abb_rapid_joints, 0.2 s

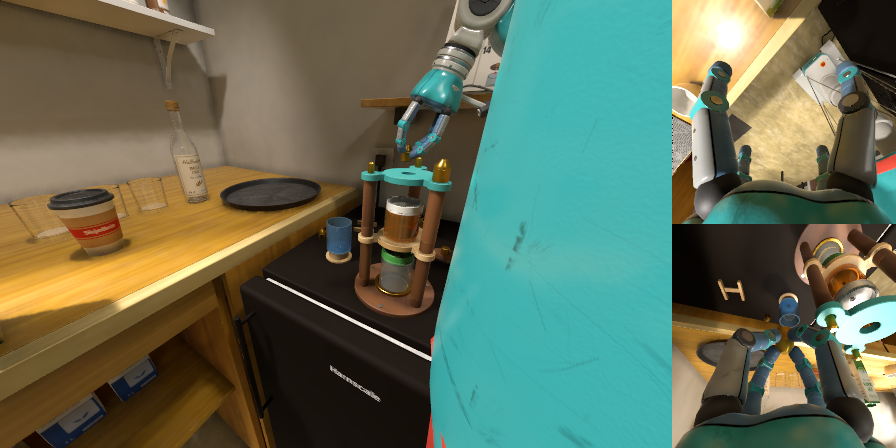R joints -34 66 57 125 93 -98 -53, 246 -535 252, 34 13 -93, 41 87 27, 17, tips 0 -14 123, 15 0 124, 0 16 123, -15 0 123. L joints 91 38 -65 87 -84 99 -22, 477 104 288, 0 0 -100, 0 -100 0, 126, tips 0 73 123, 73 0 123, 0 -73 123, -73 0 123. Torso joints 527. Base. Head -58 25. Camera 125 -78 303, 48 -77 -42, -85 -53 0
T_ROB_R: MoveAbsJ [-33.5,65.8,57.2,125.0,92.5,-98.1,-53.4], vmax, fine, tool0;
T_ROB_R: g_MoveTo 16.7;
T_ROB_R: Set_thumb [0.0,-13.7,122.9];
T_ROB_R: Set_index [14.6,0.0,123.5];
T_ROB_R: Set_middle [0.0,16.4,122.6];
T_ROB_R: Set_ring [-15.3,0.0,123.4];
T_ROB_L: MoveAbsJ [90.7,38.3,-65.2,86.8,-84.0,99.1,-22.2], vmax, fine, tool0;
T_ROB_L: g_MoveTo 126.1;
T_ROB_L: Set_thumb [0.0,72.7,123.1];
T_ROB_L: Set_index [72.8,0.0,123.1];
T_ROB_L: Set_middle [0.0,-72.8,123.1];
T_ROB_L: Set_ring [-72.8,0.0,123.1];
Set_torso [526.6];
Set_base [0.0,0.0,0.0];
Set_head [-57.9,25.0];

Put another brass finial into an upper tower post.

T_ROB_R: MoveAbsJ [-37.0,64.6,62.3,127.7,98.3,-97.8,-60.4], vmax, fine, tool0;
T_ROB_R: g_MoveTo 2.2;
T_ROB_R: Set_thumb [0.0,-5.2,119.0];
T_ROB_R: Set_index [0.9,0.0,116.7];
T_ROB_R: Set_middle [0.0,5.2,117.8];
T_ROB_R: Set_ring [-1.8,0.0,116.6];
T_ROB_L: MoveAbsJ [90.6,38.3,-65.3,86.9,-84.1,99.0,-22.2], vmax, fine, tool0;
Set_torso [527.6];
